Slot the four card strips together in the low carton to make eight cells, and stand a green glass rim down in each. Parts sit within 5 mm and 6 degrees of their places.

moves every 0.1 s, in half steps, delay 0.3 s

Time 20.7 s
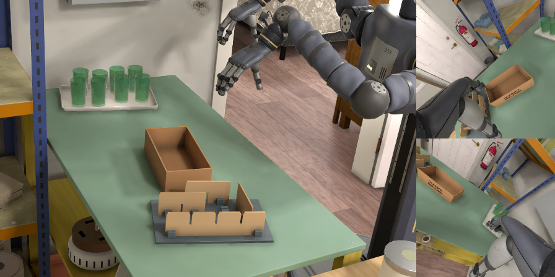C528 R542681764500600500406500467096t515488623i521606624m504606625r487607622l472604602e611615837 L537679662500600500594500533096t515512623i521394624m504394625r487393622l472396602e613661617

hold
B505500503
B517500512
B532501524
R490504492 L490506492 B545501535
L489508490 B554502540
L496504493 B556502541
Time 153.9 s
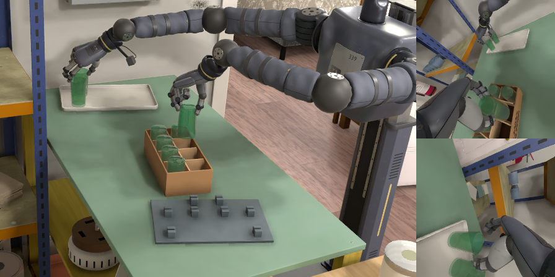C528 R413720755462582542426500433064t515507625i524586626m506586625r490540566l479539559e521671782 L503702669500600500589500454040t514482624i524427625m506427625r490457556l478458551e587655607

R500512500i500497500m500495500 L502520500
Rt500503500i500497500m500495500
Rt500503500i500497500m500495500 L502502500
Rt500504500i500497500m500495500
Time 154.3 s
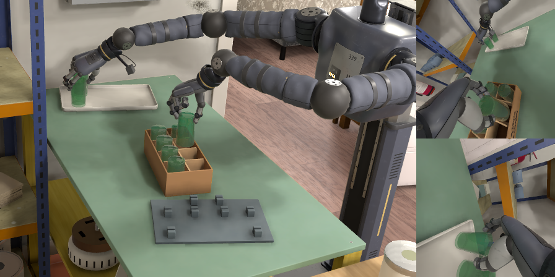C528 R412727755462582542426500433060t515509625i524585626m506583626r490540566l479539559e521674780 L503709670500600501589501454040t514482624i524427625m506427625r490457556l478458551e587659607

Ri500496500m500495500 Lt502480496
Rt500504500i500495500m500499500
Rt500499500i500494500 L500502500
R502494500i500494499 L500520500
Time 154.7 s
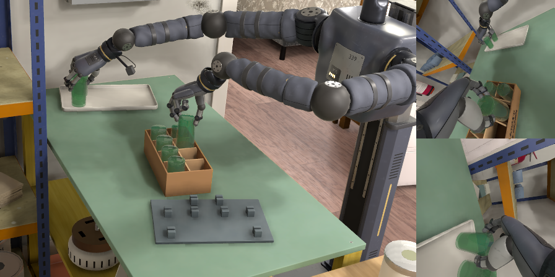C528 R413728755462582542426500433051t515513625i524581626m506577626r490540566l479539559e521674780 L503710669499600501589501454040t514482624i524427625m506427625r490457556l478458551e587660607

R502484500t500504499i500497499m500497499 L500542500
R500466500t501514498i499496499m500494498r500500498l500500499 L500560500
R500444500t501522497i499493499m500491498r500500497l500500497 L502566500
R500416500t501522496i499490498m500490497 L502552500e502526501
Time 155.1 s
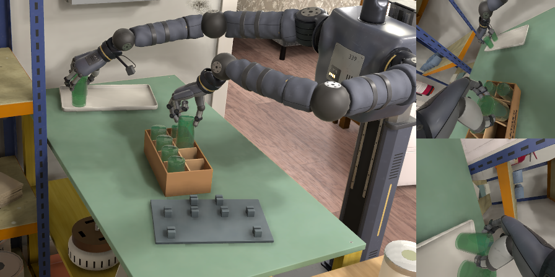C528 R413727755462582542426500433049t515512625i524575626m506576626r490540566l479539559e521674781 L503713670500600501589501454040t515482624i524427625m506427625r490457556l478458551e587663607

R502396500i499489498m500489497r500500497l501500497 L502530500e500512502
R509398496495502497500i499488498r500500497 L502512500e500500500
R518416489490506494500l501501498 Lt501485498i499508499m500508498
R531444482483510490500r500500497l500500498 L500500500t500495500i500503500m500503500
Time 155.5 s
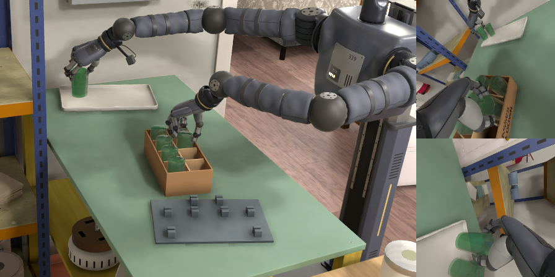C528 R412713755462582542426500433045t515516624i524576625m506575625r490540563l479539557e521667782 L503725669500600501589501454040t515482624i524427625m506427625r490457556l478458551e587668607

R541466475476514485500 Lt500501500i500499500m500499500
R549480473471516482500r500501497l500500498e510486524 L500500500t500502500i500498500m500498500
R551484473469516481500 L500496500t500502500i500496500m500496500
R552484471467516481500 L500472500502500500500t500503500i500496500m500496500
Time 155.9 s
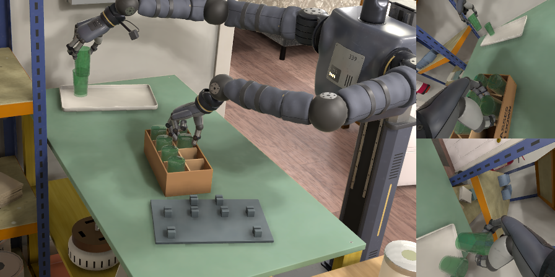C528 R417698752467587537423498436045t515516624i524576625m507575625r491540560l479540554e521663784 L503726669499600501589501454041t515482624i524426625m506427625r490457556l478458551e587668607

R552486471469516483500r499501499l500501499 L500446500504500499500t500505500i500494500m500494500r500502504l500502504
R552486471469516483500 L497442503511494495500t500503500m500495500r500501503l500501503
R554486470469518481500 L491452504520490489500r500502507l501502506
R553486472469518481500t502521496r500501499l500501499 L487464505525486486500r500500504l500500503
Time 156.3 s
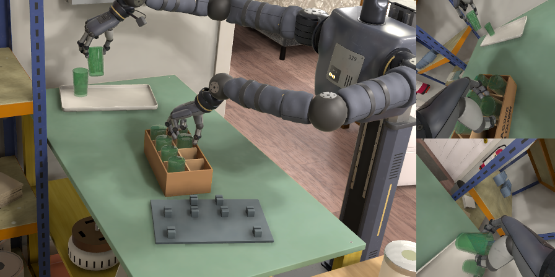C528 R429694745484597517415495448045t515515624i524576625m507575625r491541558l479540552e525662791 L503722670500600502589501454049t514486624i524422625m506422625r490457556l478458551e587666607

R552488471469516481500 L485474508529484485500r500500504l500500503
R553488472469516481500 L488478509531482484500r500500502l500500502
R553488472469516483500 L487478507533482484500r500500502
R553486472469516483500 L487478505533484484500
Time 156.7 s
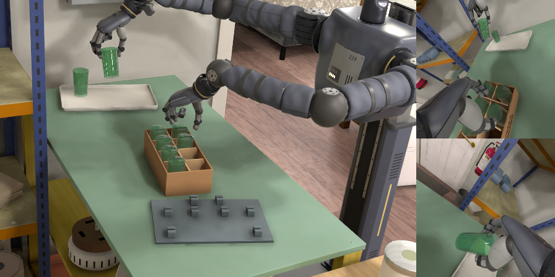C528 R441692738498600495408496461045t515515624i524576625m507575625r490542557l478541551e528662797 L501712671507598517592500462055t514488624i524418625m506418625r490459563l478460557e586666608

R555488472469516481500 L487480507531484484500r500501501l501500501
R554488470467516481500 L485480508531484484500r500501501e496510509
R555490472469516483500 L488480509531484484500r500501501e494510510
R555490472469516483500 L488480509531482484500l500501501e498512507
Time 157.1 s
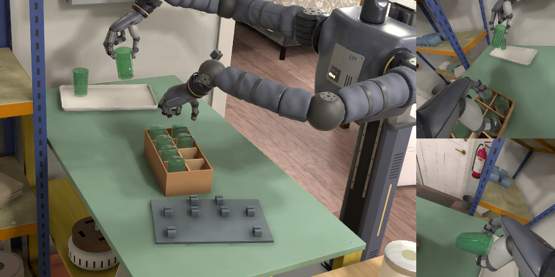C528 R452690732508596474404500471045t515515624i524576625m507575625r490542556l478542551e531663801 L499708673514591538596497472055t514488624i524418625m506418625r490459565l478460558e585669609

R555490472469516481500 L487480507533482482500e496514509
R555490472469516481500 L487480507533484484500
R554490470469516483500 L490482509531484484500
R554490470467516483500 L490482509531482484500
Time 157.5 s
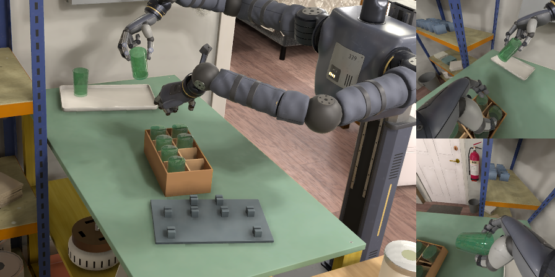C528 R465687724516584449402508484045t515515624i524576625m507575625r490542556l478542551e538662810 L496702677519575563598489484055t514488624i524418625m506418625r490460566l479461559e584672612

R555490472469516483500 L490482509531482484500
R551492475471514482500 L488480511531484484500
R544494477476512485500 L488480511531484484500
R525496486485508491500 L490482509531482484500
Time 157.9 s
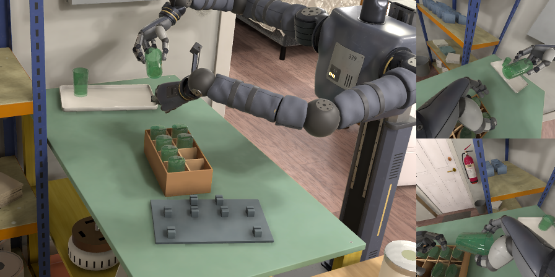C528 R476684717518570431402517492045t515515624i524576625m507575625r490542556l478542551e543662814 L493698679518558579598481492055t514488624i524418625m506418625r490460566l479461560e584675613

R509498494 L490482509533482484500
R502498500498500499500 L490484511533484482500
R500500500 L488482511531484482500
L491482513531484484500e506512499
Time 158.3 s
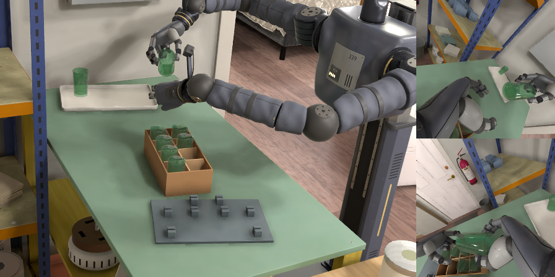C528 R485682712517555418403526497045t515515624i524576625m507575625r490542556l478542551e548661817 L491693682513536592595470498055t514488624i524418625m506418625r490460566l479461560e585679614

L491482513531484484500
L492484510529484485500
L494486510524486488500
L497492505515492492500
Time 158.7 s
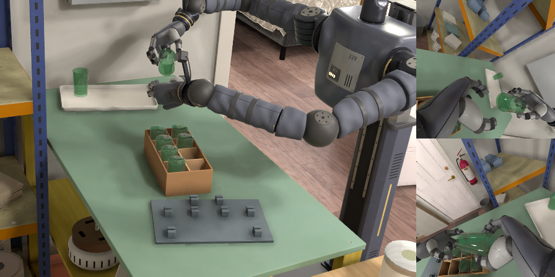C528 R485682712517554418404526497045t515515624i524576625m507575625r490542556l478542551e548660818 L488688685503509600590457501055t514488624i524418625m506418625r490460566l479461560e586683614

hold
L500498500
hold
hold
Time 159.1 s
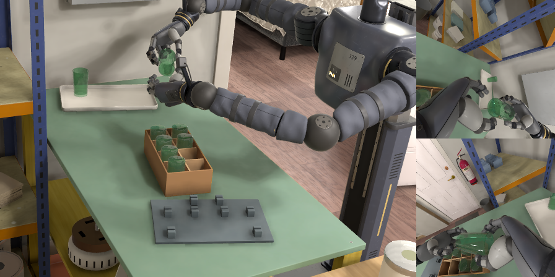C528 R485682712518554418404526497045t515515624i524576625m507575625r490542556l478542551e548660818 L486685686495495600586450501055t514488624i524418625m506418625r490460566l479461560e587685614

hold
L499496511498500500500
L497492521496502501500
L498492533
L499496539t501496500i500504500m500504500
L501498531t501495500i500505500m500505500
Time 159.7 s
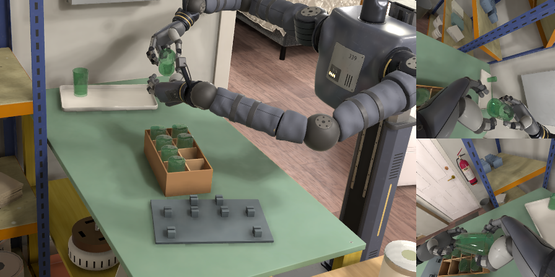C528 R485682712517554418404526497045t515515624i524576625m507575625r490542556l478542551e548660818 L486684688496495600586450501055t514488624i524418625m506418625r490460566l479461560e585684615

L501498512t500495500i500505500m500505500
Lt500496500i500505500m500505500
L500500500t500496500i500505500m500505500
Lt500501500i500505500m500505500
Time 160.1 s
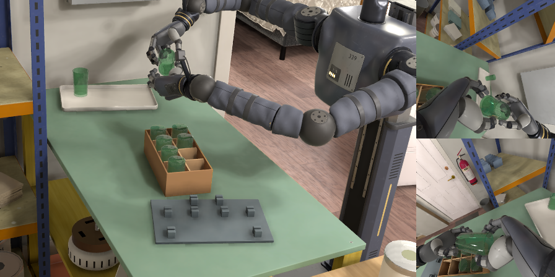C528 R485682712517554418404526497045t515515624i524576625m507575625r490542556l478542551e548660818 L486683694496496600587450501048t515485624i524422625m506422625r490460566l479461560e584683618

Li499500500m500502500
Lt501492499i499503499m500503499l500500499
Rt502516498i499492499m499492498r500501500 Lt501482497i499506499m500505498r500500497l501500497
Rt501505500i500497500m500497500 Lt502477496i499510498m500508497
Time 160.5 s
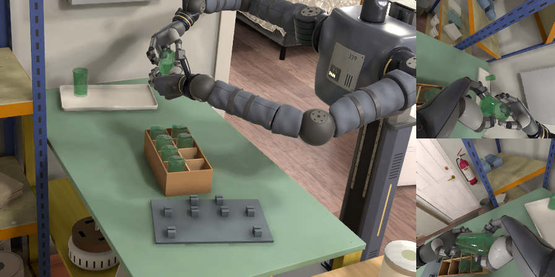C528 R485682712518554418404526497045t515515624i524575625m507575625r490542556l478542551e548660818 L486683694496496600587450501043t515485624i524426626m506427626r490460566l479461560e584683618

R500500502t500499500i500501500m500501500r500499500 Lt501479496m500509497r500500497l501499497
Rt500498500i500502500m501502500r500499500 Li499512498m500510497r500500497l501500497
R501498504t500497500i500503500m500503500 L501500498r500500497l501500498
R500498516t500496500i500504500m500504500 L501500487i499511498r500500497l500500498
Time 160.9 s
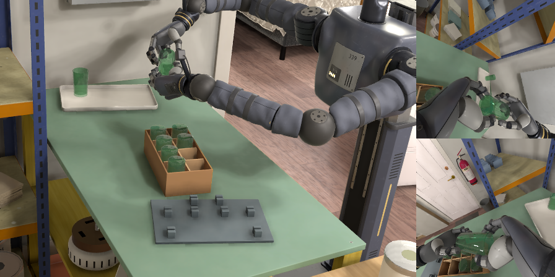C528 R485682712517554418404526497046t516514625i524576626m506575625r490543556l478542551e548660818 L486683694496496600587450501040t515482624i524426625m506427625r490460563l479461557e584683618

R496500532502498501500t500493500i500508500m500509500r500500503l500500503 L503500479498500499500
R478506543514494507500t500495500m500507500r500499504l500499503 L507500471486496495500r500499497l500500498
R460512547523490511500t500498500r500499507l501498506 L513502470477492491500
R449516544528486514500i499501500l500499503 L517502469470490489500l500499498e513426452
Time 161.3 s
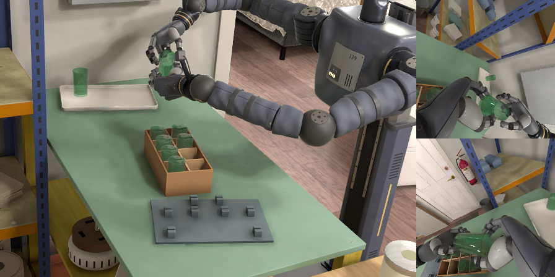C528 R484682716518555418403526497057t515509625i524582626m507581625r490542557l478542552e550660819 L486684692496497600586450502040t514482624i524427625m506427625r491460560l479461554e584683617

R444520541532486515500r500499504l500500503 L519504470466490486500e509416461
R442520541533486517500r500500502l500500502 L519502470464488486500t502480496r499499499e507414471
R443520543533486517500r500500502 L520504472464488486500
R443520543533486517500 L520504472466488486500r499499499l500499499
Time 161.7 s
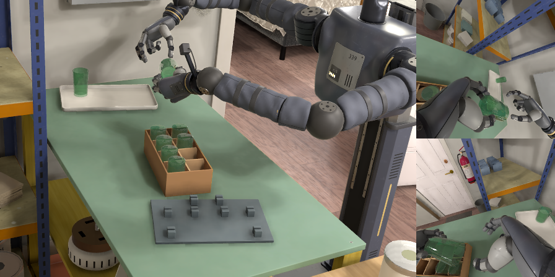C528 R476686725519569430402519493064t515507625i524586626m507585625r490541563l478540557e548660818 L488685686491515598582446516040t514482624i524427625m506427625r491459557l479460552e586674610

R444522541535486516500l500500501 L520504472466490486500
R444522539535486516500 L518504473464490486500
R444522539533486517500l500499501e473500476 L518504473464488486500r500498499l500499500
R444522541533486517500l501499501 L519504475464488486500
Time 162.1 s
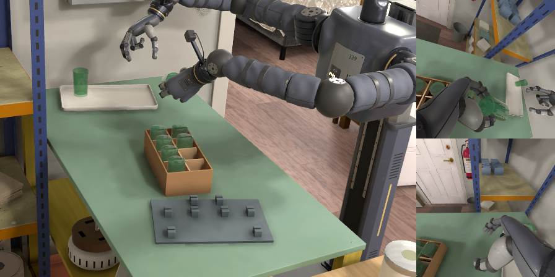C528 R463691735516586451402510485064t515507625i523586626m507585625r490540566l478540558e542662813 L493687680485541590574444538040t514482624i524427625m506427625r490458556l478459551e588657605

R445522543533486519500 L519504475464488486500
R444522541533486517500 L519506475466488486500e497446528
R444522541533486517500 L519506475466488486500
R444524541533486517500 L517506475466490486500
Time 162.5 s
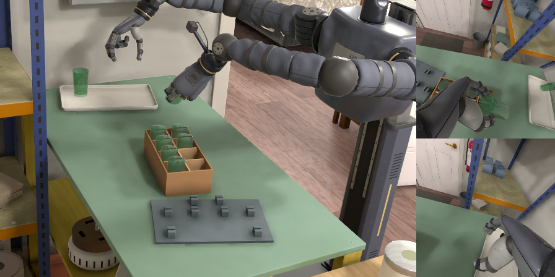C528 R450696745509597476403503476064t515507625i523586626m507585625r490540566l479539560e536663807 L496689674483565574564450558040t514482624i524427625m506427625r490457556l478458551e588644607

R446526540533486517500 L517506475464490486500
R446526538535484516500 L517506475464488486500
R444524541535484518500 L519508477464488486500
R444524541533486519500 L517508477466488486500e486492536
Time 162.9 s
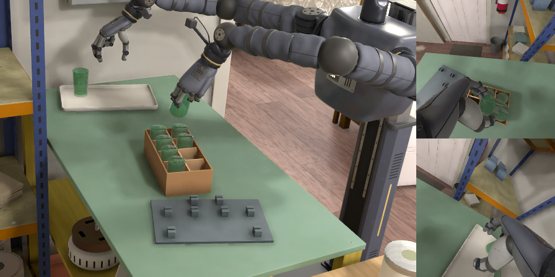C528 R436702756497600503407498465064t515507625i523586626m507585625r490540566l479539560e530664800 L501692666486585551553463577040t514482624i524427625m506427625r490457556l478458551e587632615

R446526540533486517500 L517508475466488486500e482512529
R446526540533486517500 L517508475466488486500e480524526
R446526540533486517500 L515510476466490488500e476528527
R450530539531486515500 L514516480468490489500e479530524
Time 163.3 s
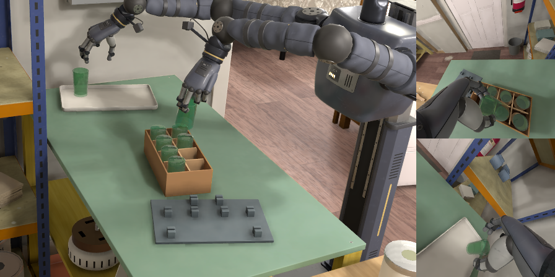C528 R424708765483595527412498453064t515507625i523586626m507585625r490540566l479539560e526666793 L505694660492596525542480589040t515482624i524427625m506427625r490457556l478458551e584630622

R457534533526488514500 L513522485473492490500t503479496e482534519
R474538521517494510500 L508530492484496494500e485538508
R489538507 L503530495e491538496
R498522500 L501520498
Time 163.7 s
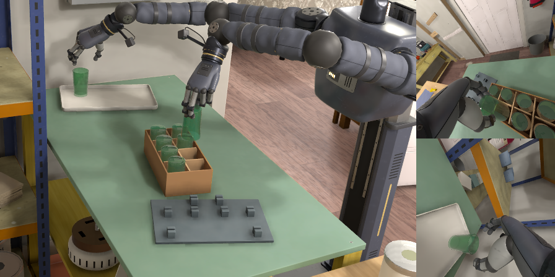C528 R413713773472586543416500445064t515507625i523586626m507585625r490540566l479539560e523668788 L507696655498600505535496594040t515482624i524427625m506427625r490457556l478458551e581635626

R501508498
hold
hold
R500510500500498500500 L502510500
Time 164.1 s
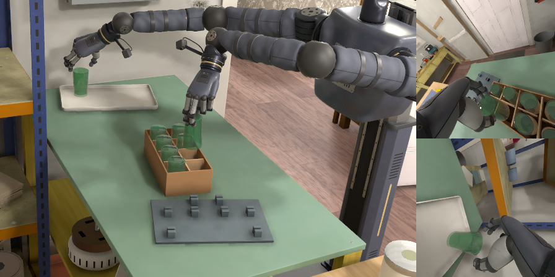C528 R411719775468582547417500444064t515507625i523586626m507585625r490540566l479539560e522671785 L508702654500600500534500594040t516482624i524427625m506427625r490457556l478458551e578642627

R500524500 L502522500500500502500e498522492
R500536500 L502530500e494540491
R501540498t500504500i500497500m500496500 L500532500e496546491
R502528500t500505500i500496500m500495500 L502526500e498536492
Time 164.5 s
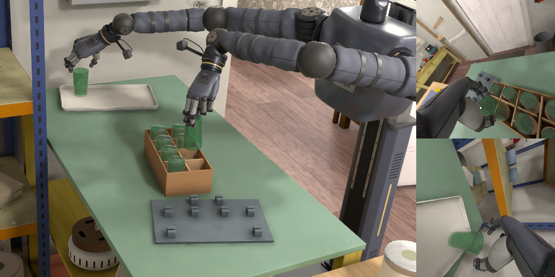C528 R411722776468582547418500443064t515507625i523586626m507585625r490540566l479539560e522672784 L508704654499600500534500594040t516482624i524427625m506427625r490457556l478458551e578644626

R502512500i500496500m500495500 L502518500e501524494
Rt499504500i500495500m500495500 Le500512498
Rt499504500i500495500m500495500
R500498500t500504500i500495500m500495500 L500500500
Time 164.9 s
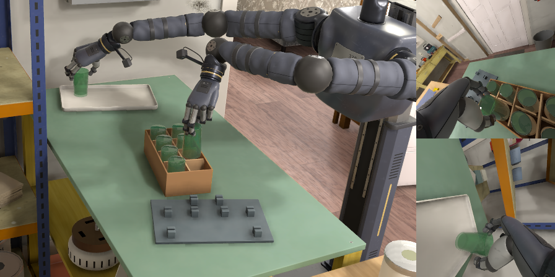C528 R411728775468582547418500443056t516511625i523583626m507582625r490540566l479539560e522674783 L508709654499600500534500594040t516482624i524427625m506427625r490457556l478458551e578651625

Rt500504500i500495500m500495500 Lt501480496
Ri500498500m500498500
Rt501512498i500496499m500496498r500500498l500500498
R500496500t501520497i499492499m500493498r500500497l500500497 L502510500
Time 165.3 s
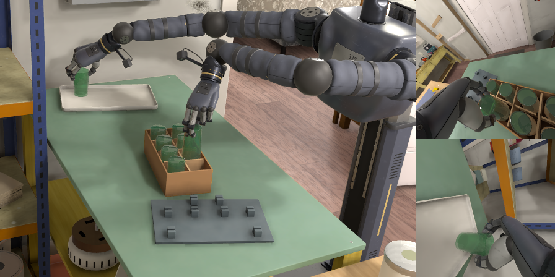C528 R411728775468582546418500443049t515513625i523577626m507576626r490540566l479539560e522675783 L508710654499600500534500594040t516482624i524427625m506427625r490457556l478458551e577652624

R500490500t501521496i499491498m499491497l501500497 L502530500e499534496
R502476500t501521496i499488498m499489497r500500497l501500497 L500552500e498552499
R502456500m500488497r500500497 L500566500e500564500
R502430500l500500498 L502560500e500560502
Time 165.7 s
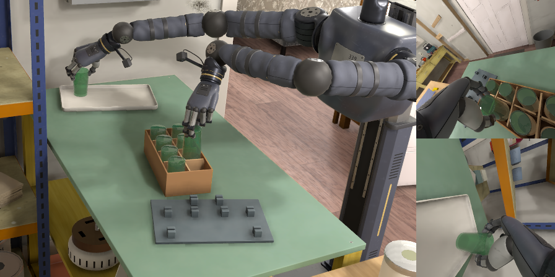C528 R411727775468582546418500443047t515516624i524578626m507576625r490540564l479539558e522675783 L508711654499600500534500594040t515482624i524427625m506427625r490457556l478458551e577653624

R500402500r500500497l500500498 L502540500e504536499
R505394495498502499500 L502520500
R516404488494502493500r499501497l500501498
R526428473488504486500 Lt500490498i500505499m500505499
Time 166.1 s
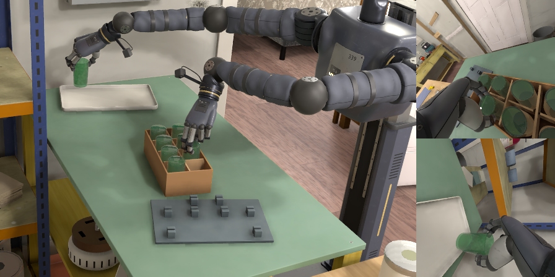C528 R411713775468582546418500443046t515516624i524577625m507576625r491540560l479539554e522669786 L508725654499600500534500594040t515482624i524427625m506427625r490457556l478458551e577667624

R539456457483506480500 L500498500t501500500i500500501m500501500
R550476444477508475500r500501499l500501499e499480502 Lt500501500i500498500m500499500
R555484441475510473500 Lt500502500i500497500m500497500
R557486440474510471500 L502484500t500503500i500496500m500496500
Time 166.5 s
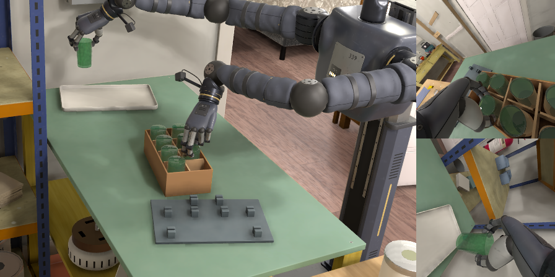C528 R416698770477589540416503445046t515516624i524577625m507576625r490541558l479540552e522663786 L508725654499600500534500594041t515483624i524426626m506427625r490457556l478458551e577667625

R557486439474508471500r500501499l500501499 L502456500t500506500i500493500m500493500r500501502l500501501
R557486439474508471500 L500442500505498505500t500505500r500504504l501502505
R559488440472510470500 L501442504517498510500t500502500r500501505l500501503
R559488438472510470500 L501450506526498514500r500501503l501502505e519484458
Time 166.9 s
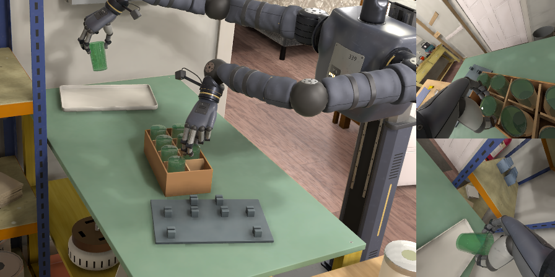C528 R429695756498597524414510450046t515516624i524577625m507576625r490542557l478541552e522660787 L509721654499600500534500594050t515487624i524421626m506422625r490457556l478458551e577665624

R557488439474510471500 L502458508531498517500r500499504l501501504e520490456
R557488439474508471500e500500502 L502466508533498519500
R557490440474508471500e501500504 L502468508535498518500r500499503
R556488443472510472500 L502468510535498518500r500500502l500500502
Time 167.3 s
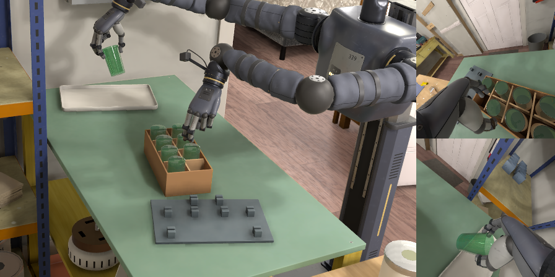C528 R443693742520598504414519453046t515516624i524577625m507576625r490542556l478542551e522661786 L508710656489598517533488594056t515489624i524418626m506418625r490459561l478461557e581662617

R558490442472510470500 L502470510535498518500
R557490440474508469500 L502468510536498520500r500501501
R557492440474508471500 L502470510535498518500r500501501
R557492440474510471500 L500470510535498518500
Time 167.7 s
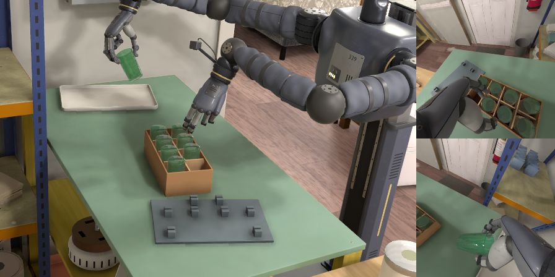C528 R456690729540590483416529454046t515516624i524577625m507576625r490542556l478542551e523662788 L508703659475588541534469589056t515489624i524418626m506418625r490459565l478461560e586665607

R558492442472510472500 L500470510535498518500
R560492442472508472500e508512515 L502472510535498518500
R559492440472508472500 L502472510534498520500
R559492440474510471500 L500472510534498520500
